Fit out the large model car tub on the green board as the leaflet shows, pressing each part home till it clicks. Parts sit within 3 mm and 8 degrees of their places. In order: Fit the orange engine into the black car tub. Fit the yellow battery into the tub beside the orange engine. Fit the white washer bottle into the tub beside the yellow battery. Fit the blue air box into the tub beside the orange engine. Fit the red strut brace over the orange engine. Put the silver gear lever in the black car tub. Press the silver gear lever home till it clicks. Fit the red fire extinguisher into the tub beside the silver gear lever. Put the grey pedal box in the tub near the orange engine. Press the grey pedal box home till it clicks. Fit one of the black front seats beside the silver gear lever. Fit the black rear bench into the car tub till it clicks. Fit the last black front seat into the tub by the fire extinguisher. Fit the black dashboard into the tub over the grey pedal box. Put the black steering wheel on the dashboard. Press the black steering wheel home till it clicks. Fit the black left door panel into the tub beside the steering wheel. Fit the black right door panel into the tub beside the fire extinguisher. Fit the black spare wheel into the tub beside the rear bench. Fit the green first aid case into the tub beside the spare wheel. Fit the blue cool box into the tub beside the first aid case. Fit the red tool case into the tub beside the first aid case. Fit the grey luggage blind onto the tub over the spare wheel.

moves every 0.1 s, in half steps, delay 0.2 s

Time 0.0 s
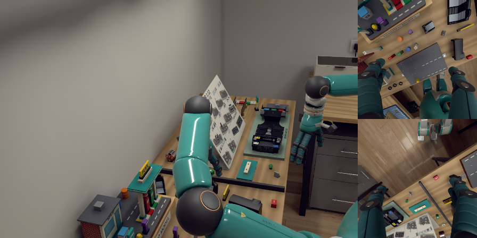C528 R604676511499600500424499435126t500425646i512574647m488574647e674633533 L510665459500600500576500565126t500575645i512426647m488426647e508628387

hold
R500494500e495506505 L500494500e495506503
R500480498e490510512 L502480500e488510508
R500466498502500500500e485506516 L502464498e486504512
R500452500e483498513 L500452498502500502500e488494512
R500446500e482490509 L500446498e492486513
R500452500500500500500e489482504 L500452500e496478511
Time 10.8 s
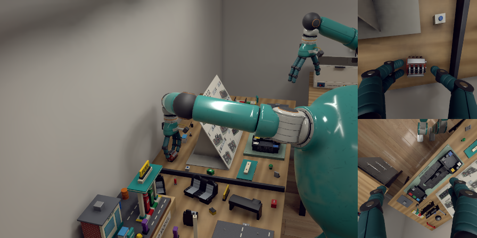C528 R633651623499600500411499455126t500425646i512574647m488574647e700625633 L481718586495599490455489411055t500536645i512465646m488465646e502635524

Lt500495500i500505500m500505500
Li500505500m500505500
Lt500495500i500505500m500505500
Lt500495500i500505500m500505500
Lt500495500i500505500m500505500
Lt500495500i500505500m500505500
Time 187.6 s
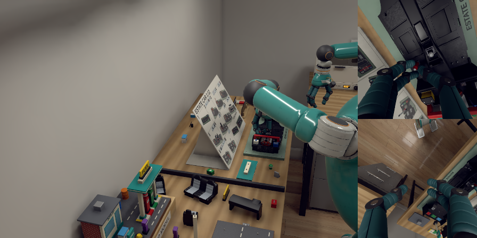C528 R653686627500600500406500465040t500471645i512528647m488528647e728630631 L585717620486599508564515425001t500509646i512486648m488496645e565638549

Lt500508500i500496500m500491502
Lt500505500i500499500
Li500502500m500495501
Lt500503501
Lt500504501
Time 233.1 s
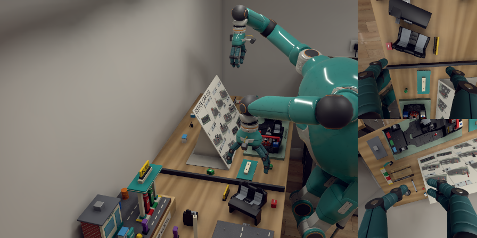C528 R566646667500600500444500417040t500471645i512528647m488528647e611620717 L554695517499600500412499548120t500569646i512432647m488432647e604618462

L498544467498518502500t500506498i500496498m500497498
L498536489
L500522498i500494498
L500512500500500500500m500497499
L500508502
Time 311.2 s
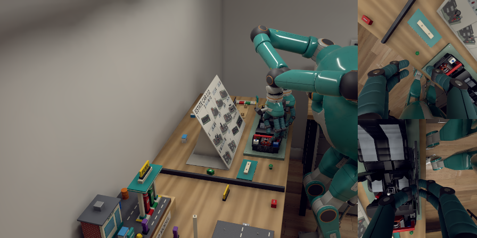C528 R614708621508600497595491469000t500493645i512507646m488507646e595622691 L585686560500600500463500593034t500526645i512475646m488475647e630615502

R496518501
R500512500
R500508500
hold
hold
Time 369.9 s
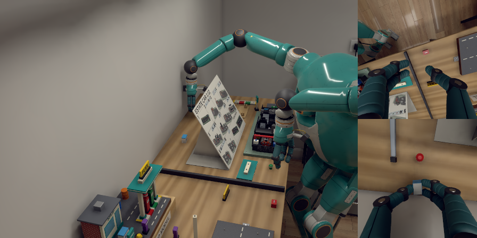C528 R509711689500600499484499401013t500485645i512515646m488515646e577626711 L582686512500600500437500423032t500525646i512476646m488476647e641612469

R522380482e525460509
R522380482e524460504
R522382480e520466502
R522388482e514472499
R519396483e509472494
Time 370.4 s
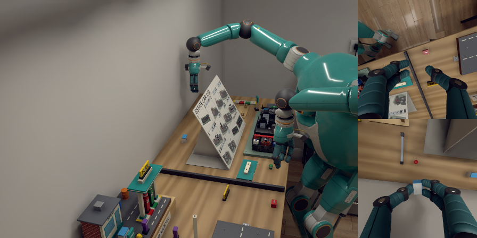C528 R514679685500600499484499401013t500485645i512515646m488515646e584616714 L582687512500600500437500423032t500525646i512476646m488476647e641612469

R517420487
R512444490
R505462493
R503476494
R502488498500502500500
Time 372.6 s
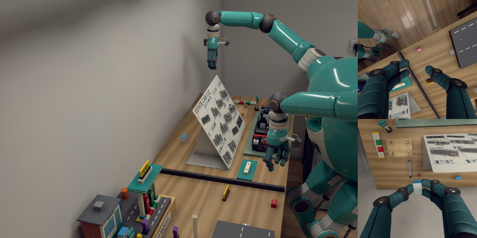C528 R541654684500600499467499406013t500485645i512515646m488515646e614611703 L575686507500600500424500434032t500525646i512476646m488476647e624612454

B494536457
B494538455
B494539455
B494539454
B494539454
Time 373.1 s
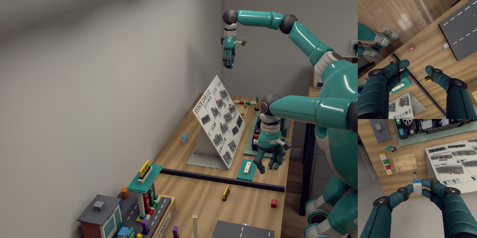C528 R562654683500600499452499412013t500485645i512515646m488515646e638611690 L567686503500600500415500448032t500525646i512476646m488476647e607612443

B494539454
B493538455
Rt500514494i500488495m500488495 B493537456
B494536457
B495535458
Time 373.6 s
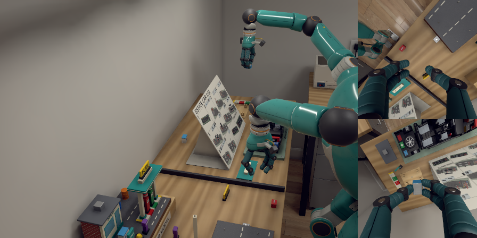C528 R585654679500600499438499422013t500485645i512515646m488515646e660611673 L558686501500600500407500463032t500525646i512476646m488476647e587612434

B495534460
B494532463
B494529466
B495527469
B496524471
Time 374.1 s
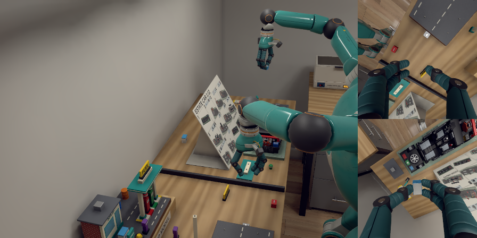C528 R603654672500600499427499432013t500485645i512515646m488515646e676611655 L550687500500600500403500478032t500525646i512476646m488476647e569612430

B496521474
B497518478
B497516482
B498512486
B498509490
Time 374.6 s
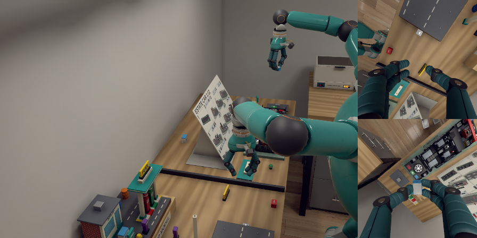C528 R615654666499600499420499440013t500485645i512515646m488515646e685611643 L545686500500600500401500487032t500525646i512476646m488476647e557612429

B499505494
hold
hold
hold
hold
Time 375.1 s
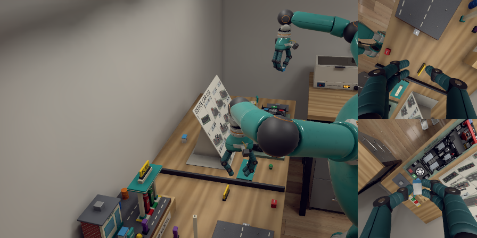C528 R618654664499600499419499442013t500485645i512515646m488515646e687611640 L543686500500600500400500490032t500525646i512476646m488476647e555612429

hold
hold
hold
hold
R500486500
R500472500500504500500
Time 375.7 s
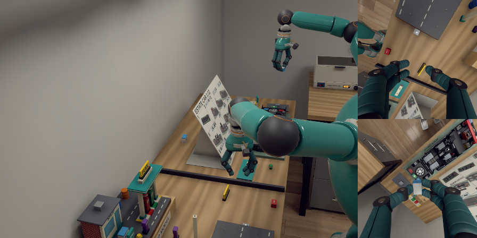C528 R618654664499600499419499442013t500485645i512515646m488515646e687611640 L543686500500600500400500490032t500525646i512476646m488476647e555612429

R497474504500520500500
R494488509500538500500
R492516513502558500500
R489544514502572500500
R487560516500580500500e493506503
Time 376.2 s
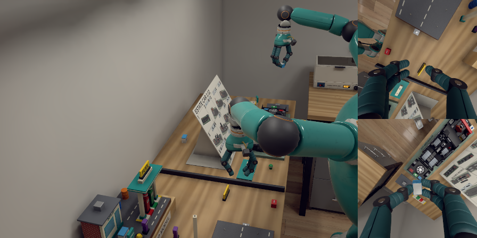C528 R617651666499600500406499466013t500485645i512515646m488515646e685610640 L543686500500600500400500490032t500525646i512476646m488476647e555612429

R487562516500586500500
R487562518502588500500
R489564518502588500500
R489562518502586502500
R487562516502586502500e487512504
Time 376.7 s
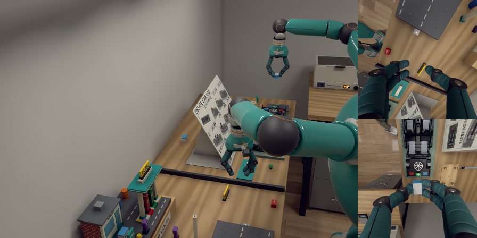C528 R613668671500600501410500543013t500485645i512515646m488515646e682613641 L543686500500600500400500490032t500525646i512476646m488476647e555612429

R487562516502588502500e481508503
R487560518502588502500e481510503
R489560518502588502500e479514504
R489564516502586502500e479516504
R489562516502584502500e477518504
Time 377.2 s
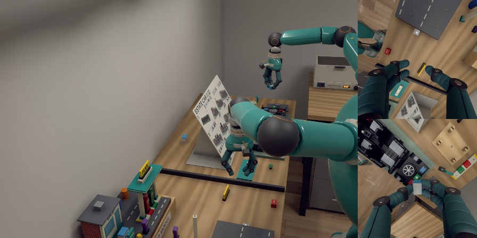C528 R610685676499600502471498596013t500485645i512515646m488515646e677616642 L543686500500600500400500490032t500525646i512476646m488476647e555612429

R487558516501578504500e477518504
R492564511500558502500e479522504
R495560507500536502500e483520503
R499548504500518500500
R500530500
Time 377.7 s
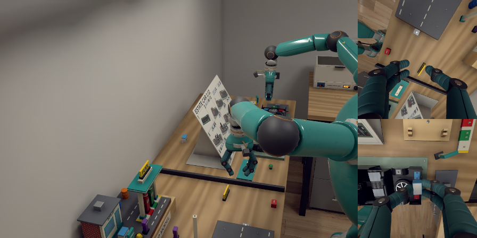C528 R607702679499600502531498595013t500485645i512515646m488515646e671622643 L543686500500600500400500490032t500525646i512476646m488476647e555612429

R498514500
R500510500
hold
hold
hold
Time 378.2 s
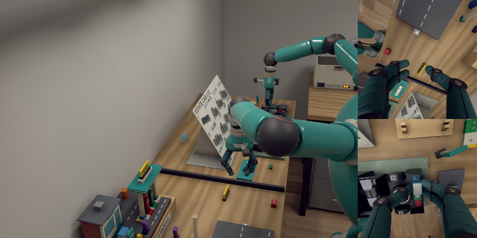C528 R607707679499600502533498594013t500485645i512515646m488515646e670624644 L543686500500600500400500490032t500525646i512476646m488476647e555612429

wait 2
R496512499502498500500
R492522499502496502500
R492524499
R496518501500498500500
R500512500
R500506500
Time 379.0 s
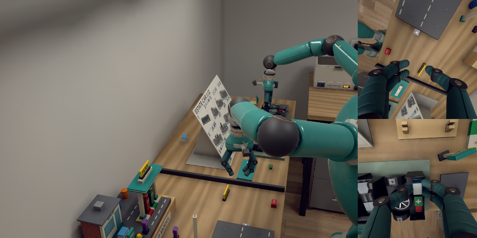C528 R606711679498600503531498595013t500485645i512515646m488515646e668626644 L543686500500600500400500490032t500525646i512476646m488476647e555612429

hold
hold
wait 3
R500504500
R500508500
R500512500
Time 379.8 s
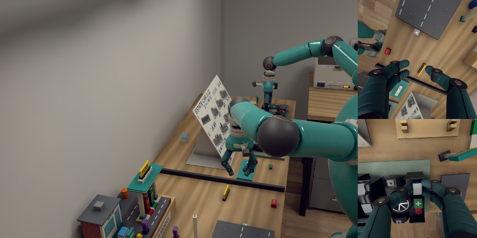C528 R606712679498600503531498595013t500485645i512515646m488515646e668626644 L543686500500600500400500490032t500525646i512476646m488476647e555612429

R500512500
hold
R500512500
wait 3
R500506500
R500502500
R500498500
R500496500
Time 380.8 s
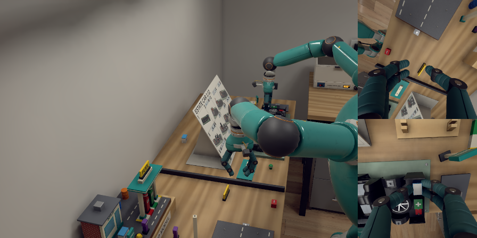C528 R606712679498600503531498595013t500485644i512515646m488515645e668627644 L543687500500600500400500490032t500525646i512476646m488476647e555612429

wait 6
Rt500510496i500491497m500492497
Rt500503499i500497499m500497499
Rt500499500i500501500m500501500
Rt500498500i500502500m500502500
Ri500502500m500502500
hold
hold
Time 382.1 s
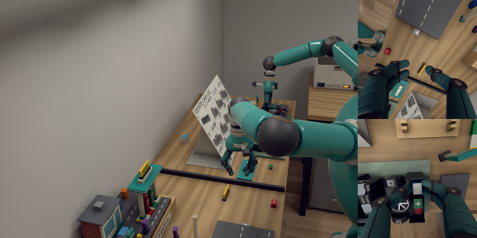C528 R606712680498600503531498595017t500483645i512517646m488517646e668626644 L543686500500600500400500490032t500525646i512476646m488476647e555612429

hold
hold
Rm500499500
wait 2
R500484500 L485500493500494500500
R500462498t500497500i500503500m500503500 L466500486500488500500
R499440494t500494500i500505500m500506500e511470496 L449500477500480500500
R497432483500496500500t500494500i500505500e514464490 L440500471500476500500
R493438450500486500500t500495500i500504500 L442500473500478500500
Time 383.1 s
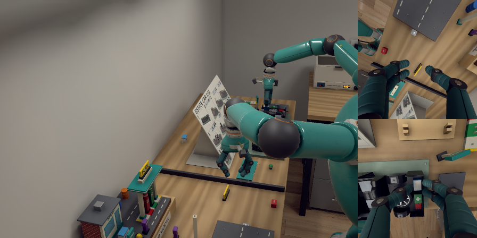C528 R606704679498600503531498595022t500480645i512520646m488519646e670623644 L537686498500600500402500481032t500525646i512476646m488476647e555613427

R489458415498478498500m500502500 L453502479500482500500
R483478391498472498500 L466498486500488502500
R483500381498470498500e499478492 L477500490500492500500
R483510379498468498500 L489500496500496500500
R481510379498468500500
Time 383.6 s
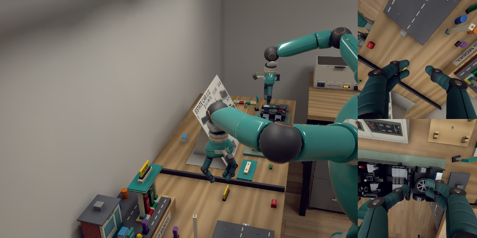C528 R602695656499600503510497599031t500475645i512524646m488523646e673615642 L525686492500600500406500467032t500525646i512476646m488476647e555615426

R482510377498468500500 L500500500
R482510377498468500500e462486487
R481510379498468500500e450486483
R483510379498468498500e445486480
R483510379498468498500e436486474
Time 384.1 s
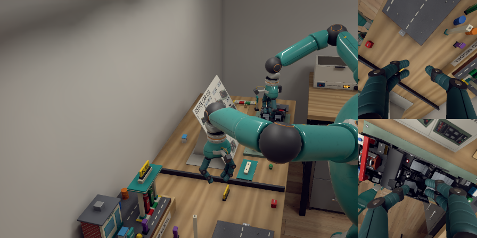C528 R596698622499600502480498598031t500475645i512524646m488523646e664612639 L525686492500600500406500466032t500525646i512476646m488476647e555615426

R483510379498468500500
R481508379498468500500
R483512379498470500500
R481510379498470500500e419492445
R481510381500468500500
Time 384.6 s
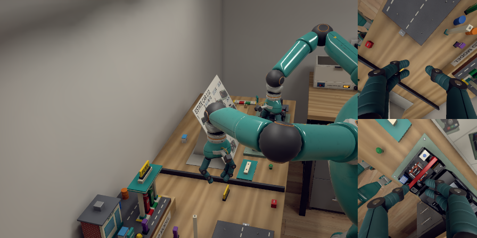C528 R591701589499600501451499587031t500475645i512524646m488523646e645610630 L525686492500600500406500466032t500525646i512476646m488476647e555614426

R481508379500468500500
R481508379498468500500
R481510379498468500500e429508422
R481512379498468500500e432510415
R481510379498468500500e441514412
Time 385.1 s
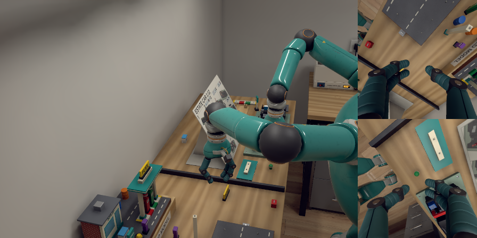C528 R586703555500600501427499569031t500475645i512524646m488523646e622610610 L525686492500600500406500466032t500525646i512476646m488476647e555615426

R483510381498468500500
R481510379498468502500
R481510379498470502500
R482510385498470500500e468528405
R484512396498472500500
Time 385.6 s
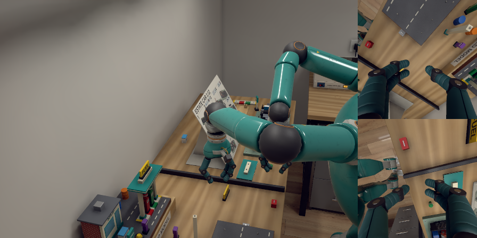C528 R580706522500600500410500544031t500475645i512524646m488523646e607617585 L525686492500600500406500467032t500525646i512476646m488476647e555615426

R488526423500480502500
R494542452500488502500
R498538479
R499528496
R500516502
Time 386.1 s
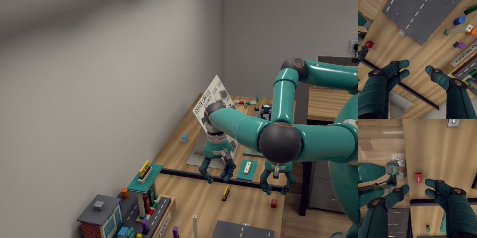C528 R578714504500600500404500529031t500475645i512524646m488523646e603625568 L525686492500600500406500467032t500525646i512476646m488476647e555615426

R500510500
hold
R500502500
hold
hold
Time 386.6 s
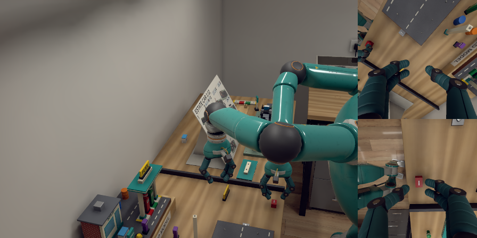C528 R578716504500600500404500529031t500475645i512524646m488523646e602627567 L525686492500600500406500467032t500525646i512476646m488476647e555615426

hold
R496516499500498500500
R494530501
R496532501
R496526499e499510494
R500518500
R500510500
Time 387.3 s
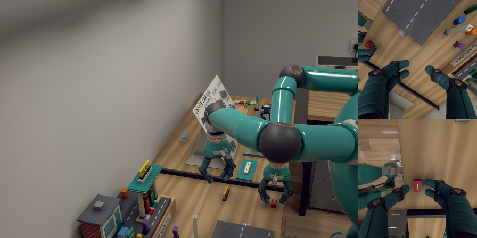C528 R576723504500600500404500528031t500475645i512524646m488523646e601631566 L525686492500600500406500466032t500525646i512476646m488476647e555615426

hold
hold
Rt500503500i500497500m500497500
Rt500504500i500496500m500496500
Ri500496500
Rt500504500i500496500m500496500
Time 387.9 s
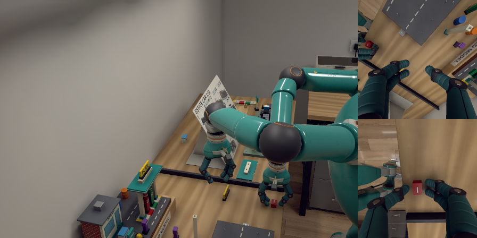C528 R577724504500600500404500528029t500476645i512523646m488522646e601631566 L525686492500600500406500466032t500525646i512476646m488476647e555615426

Rt500504500i500496500m500496500
Ri500496501m500496501
Rt500504500i500496500m500496500
Rt500504500i500495500m500496500
Rt500499501i500494500m500495500
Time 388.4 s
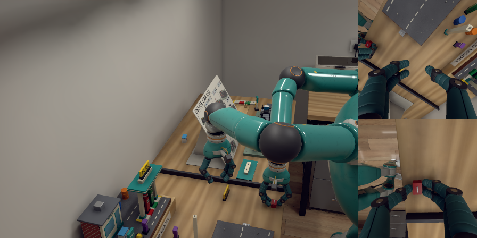C528 R577724504500600500404500528018t500482645i512517647m488517647e601631566 L525686492500600500406500467032t500525646i512476646m488476647e555615426

Rt500502499i500497499m500498499
Rt500509496i500494497m500494497
Rt500516493i500491495m500491495
Rt500516493i500489495m500489496
hold
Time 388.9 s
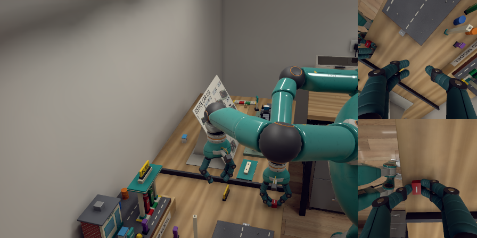C528 R576724504500600500404500528014t500483645i512514646m488514646e601631566 L525686492500600500406500467032t500525646i512476646m488476647e555615426

hold
hold
R500486500
R500468502
R503450509498502500500
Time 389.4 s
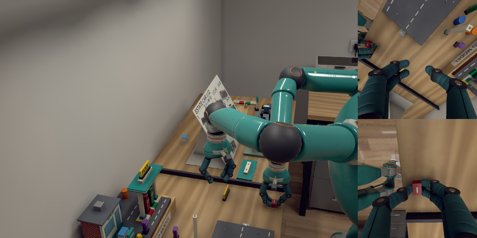C528 R577724504500600500404500528013t500484644i512514646m488514646e601631566 L525686492500600500406500467032t500525646i512476646m488476647e555615426

R509440520498506500500
R517440552500514500500e517442552
R528452582502522500500
R536468604500530498500
R538482615500532498500
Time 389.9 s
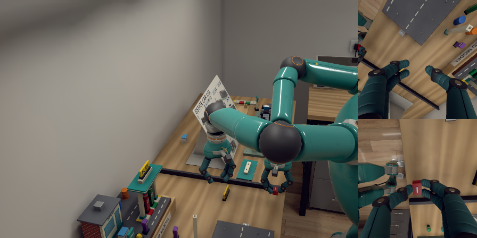C528 R579709512499600499406500535013t500484644i512514646m488514646e605618578 L525686492500600500406500466032t500525646i512476646m488476647e555615426

R539488619500532498500e547462600
R540490617500532500500
R540488615502532500500
R542488617502532498500
R539488619500532498500
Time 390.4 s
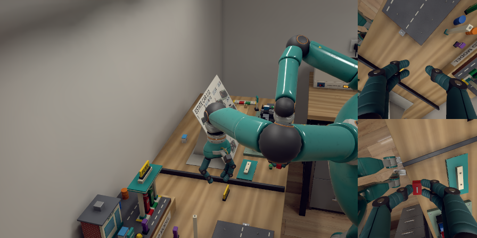C528 R590705543499600499421500562013t500484644i512514646m488514646e620609606 L525686492500600500406500467032t500525646i512476646m488476647e555615426

R540490617500532498500e588488585
R540490617502532498500e594486574
R538488617502532500500e603494570
R538488617500532500500e609502562 L500500500
R536488616500532498500
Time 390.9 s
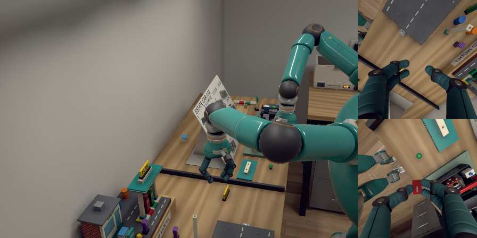C528 R602702575499600500444500583013t500484644i512514646m488514646e646606628 L525686492500600500406500467032t500525646i512476646m488476647e555615426

R532486618502532500500
R531488619502532500500
R529488621502532498500
R527488621502532498500e585516515
R525490620502534500500e574512507
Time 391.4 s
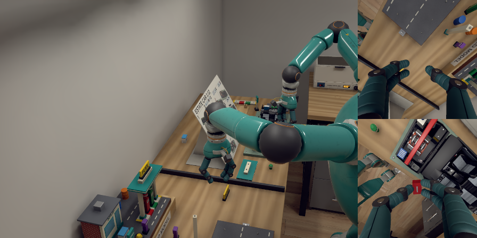C528 R611698608499600500471500596013t500484644i512514646m488514646e676611640 L525686492500600500406500467032t500525646i512476646m488476647e555615426

R521488622502534500500
R519488621500532500500
R519488621500532500500
R516488623502532500500
R516492623502532500500
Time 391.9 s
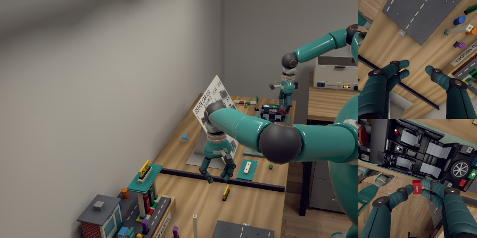C528 R618695641499600500502500600013t500484644i512514646m488514646e692615641 L525686492500600500406500466032t500525646i512476646m488476647e555615426

R514506614502530500500e491504503
R512524600502526498500
R506542566502516500500
R504556533502508500500
R502546511e492524509
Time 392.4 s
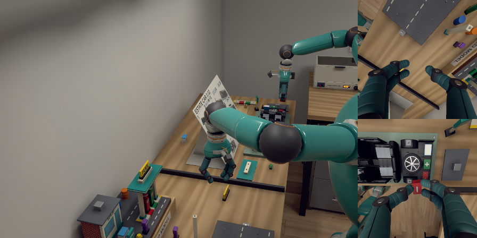C528 R623697671499600500529500596013t500484644i512514646m488514646e689618643 L525686492500600500406500466032t500525646i512476646m488476647e555615426

R502530502e497516506
R502518498
R498510498i500489496m500488495
hold
hold
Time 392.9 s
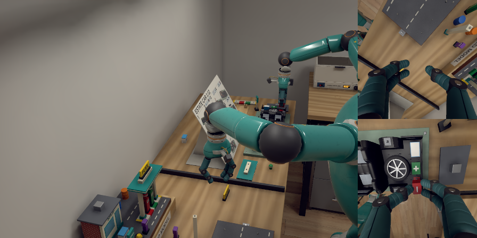C528 R623706674499600501531499595013t500484644i512514646m488514646e688621644 L525686492500600500406500467032t500525646i512476646m488476647e555615426

hold
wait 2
R500508502501502496500
R500516502503502492500
R498520500
R498518500501500496500
